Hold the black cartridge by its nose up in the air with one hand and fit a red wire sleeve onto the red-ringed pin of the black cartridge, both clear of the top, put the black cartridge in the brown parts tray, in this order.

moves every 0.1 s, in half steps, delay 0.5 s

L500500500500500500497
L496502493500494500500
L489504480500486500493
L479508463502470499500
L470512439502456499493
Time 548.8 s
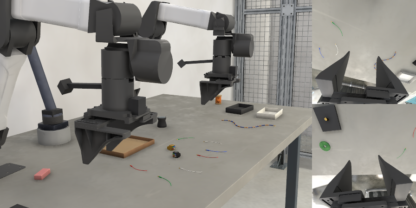C512 R472562414498600502547499588075 L541564545498600500547501588075

L463516421500446500500
L461518418502442499493
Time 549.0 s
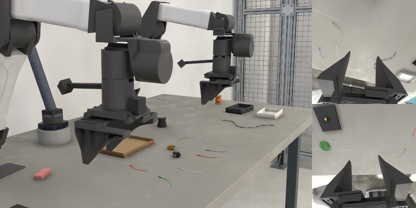C512 R472562414498600502547499588075 L541564544498600500547501588072

L459522419502442499500
L457524419500442500493
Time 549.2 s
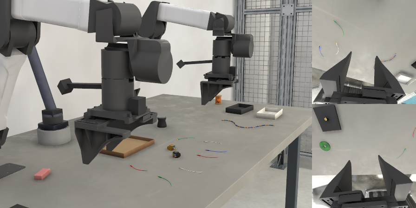C512 R472562414498600502547499588075 L539564541499600500538500593065

L457526419501440502500
L459526419503440500493
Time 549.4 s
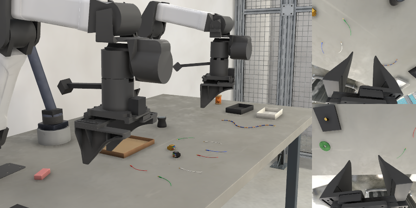C512 R472562414498600502547499588075 L535565533499600500520500598058

L460524417502440499500
L457522416500442500494
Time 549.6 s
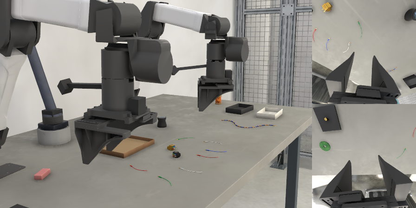C512 R472562414498600502547499588075 L531567525500600500499500600051

L457524419500442500500
L458528421502444499497
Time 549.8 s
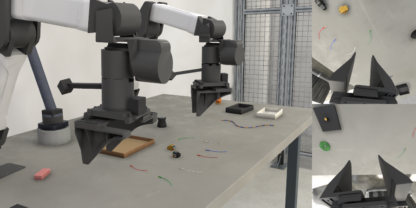C512 R472562414498600502547499588075 L527569517499600500479500598044

L463532427502452499500
L468534436500464500500
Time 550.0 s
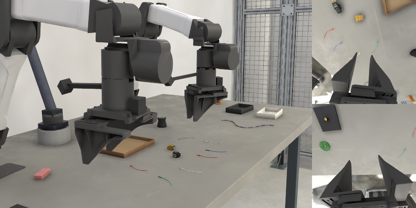C512 R472562414498600502547499588075 L523571508500600500458500591037

L476532449500478500500
L485524466
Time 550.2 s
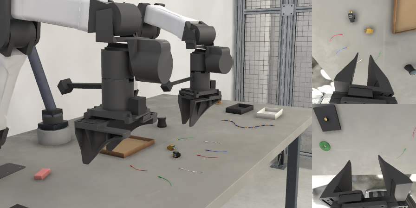C512 R472562414498600502547499588075 L518573500500600499441500580031

L492516478
hold
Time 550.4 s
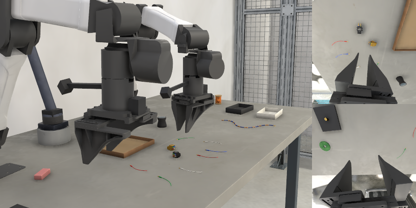C512 R472562414498600502547499588075 L514576493500600500428500569028

hold
hold
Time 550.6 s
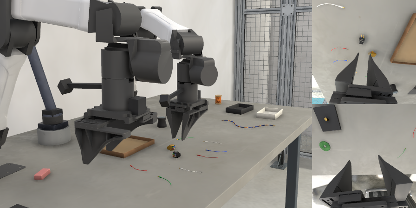C512 R472562414498600502547499588075 L512578489500600500423500563028

L506508495500502500500
L513514494
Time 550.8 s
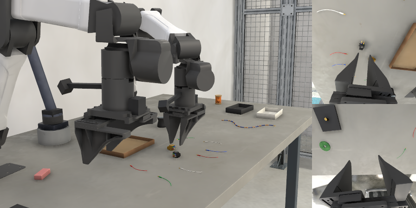C512 R472562414498600502547499588075 L511580486500600500421500562028

L512520495499504498500
L509524498
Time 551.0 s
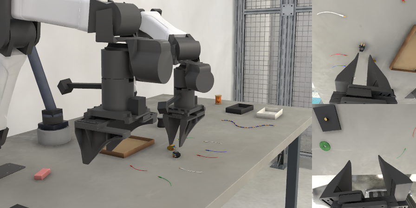C512 R472562414498600502547499588075 L511581486500600500421500562028

L507526499
L504528502
L503526503
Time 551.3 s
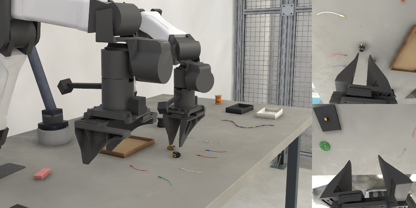C512 R472562414498600502547499588075 L511581485499600500422499562028

L501522504
hold
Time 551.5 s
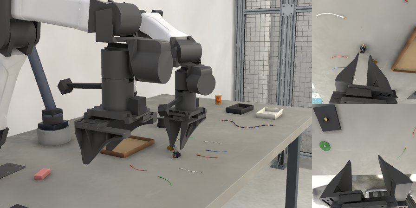C512 R472562414498600502547499588075 L512583485500600500423500563028

hold
hold
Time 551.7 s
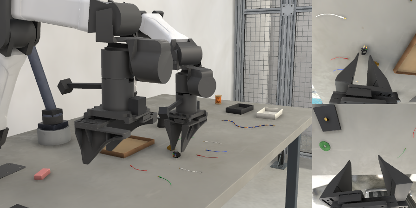C512 R472562414498600502547499588075 L513585485500600499423501563028

L503508503503500500487
hold
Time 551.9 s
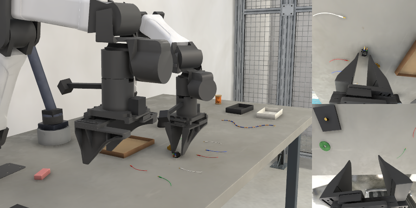C512 R472562414498600502547499588075 L513587485500600499423501563028

L503508503
hold
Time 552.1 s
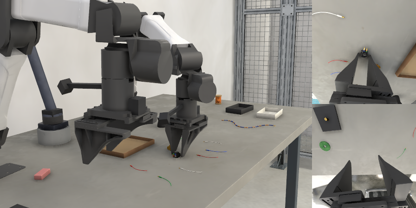C512 R472562414498600502547499588075 L512587485500600499423501563028

L504508505501500502485
L503506503
L500508503503500500500
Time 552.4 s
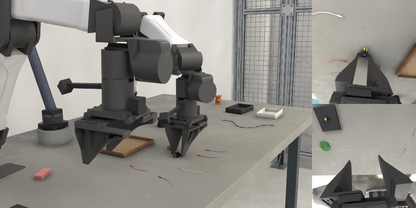C512 R472562414498600502547499588075 L512587485500600500423501563015

hold
hold
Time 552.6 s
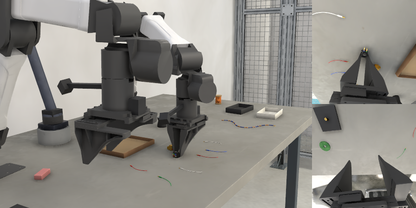C512 R472562414498600502547499588075 L512587485500600499423501563015

hold
L498494504
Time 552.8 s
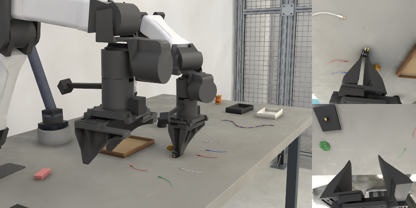C512 R472562414498600502547499588075 L513587485500600497422502563010

L497480505
L495460507502504499500
L489442506497512497500
L481442505495532494500
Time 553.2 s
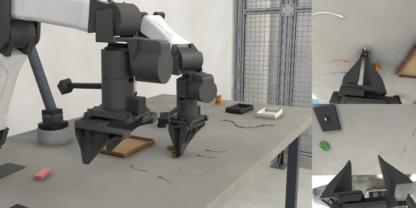C512 R472562414498600502547499588075 L513587485500600499423501563010

L474454509492554491500
L468472511493572488500
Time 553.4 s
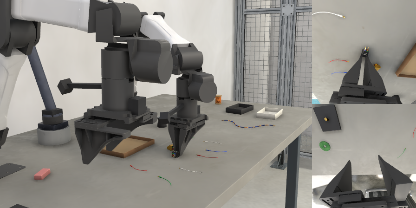C512 R472562414498600502547499588075 L512586485500600500423500564010

L463482518494582487500
L463488518494586484500
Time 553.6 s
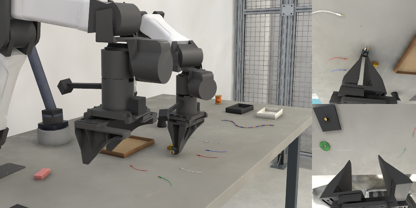C512 R472562414498600502547499588075 L511582486500600500425499566010

L463488518494586484500
L463486518495586481500
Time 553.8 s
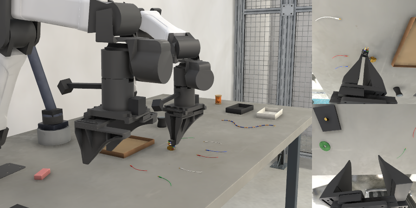C512 R472562414498600502547499588075 L509578487502600499433502574010

L464486516495586481500
L463486518495588478500
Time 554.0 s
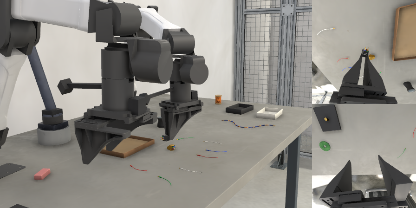C512 R472562414498600502547499588075 L505576488506600495462507592010

L463486518495584478500
L463486518495582478500
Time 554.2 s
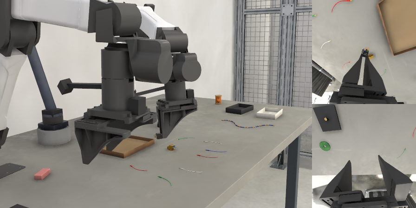C512 R472562414498600502547499588075 L502575490508599492484509598010

L463488518497584477500
L463488518497584474500
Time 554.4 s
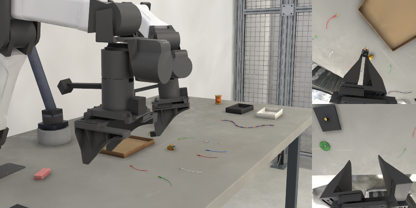C512 R472562414498600502547499588075 L498574492511599488514511598010

L462488516496584473500
L462486513496582473500
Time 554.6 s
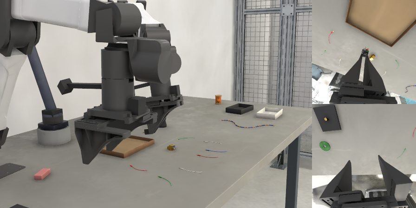C512 R472562414498600502547499588075 L494573493513598482544510589010

L462488513496580470500
L463488515495580468500
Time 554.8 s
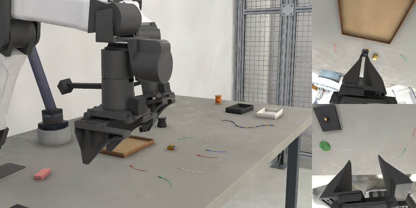C512 R472562414498600502547499588075 L490572496514596476573506568010

R500500503500502500493 L463488518496580467500
R502506522500508500500 L464486516496578467500
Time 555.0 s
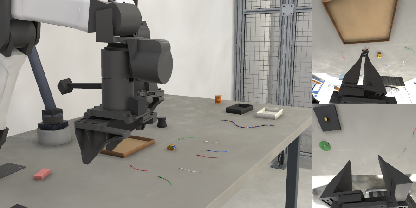C512 R472562414498600502547499588075 L487571497515595472587501550010

R506514545500516500485 L463486518495578465500
R514522579497526500500 L463488518495574465500
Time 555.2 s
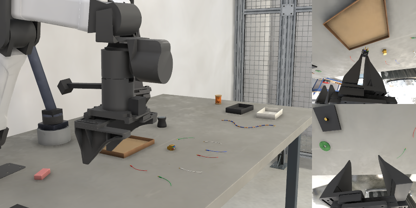C512 R472562414498600502547499588075 L482570499515592465598490517010

R522528609496536498484 L460490517494576464500
R524534623496542498500 L462490516492576462500
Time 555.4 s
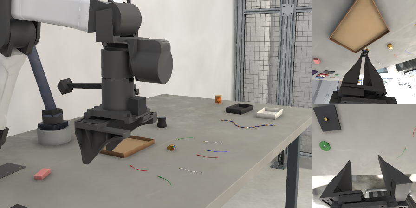C512 R472562414498600502547499588068 L478569500515590460597480490010

R522538624497546497485 L463488518491574461500
R518540622499544498500 L463488515491570461500
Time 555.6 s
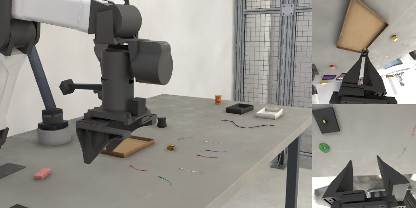C512 R472563417498600502550499586057 L475568502514589456591471470010

R517540618499540498496 L466488515489566462500
R515542597497530500500 L485492513490552469500
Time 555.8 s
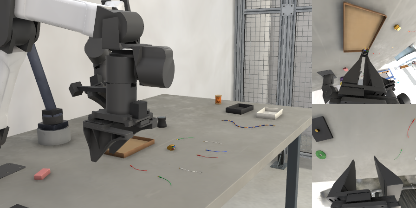C512 R474566426498600501559500581042 L471567503512586451576460449010

R510544572497518500500 L502494512493534479500
R505540550499508498500 L512496505495518488500
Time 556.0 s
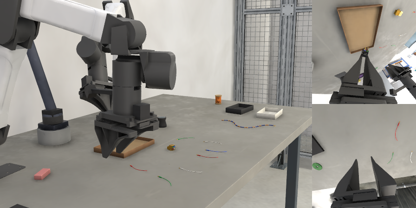C512 R477570441499600501573500568022 L466566506509583445549448430010

R500534528 L515498503
R497522513
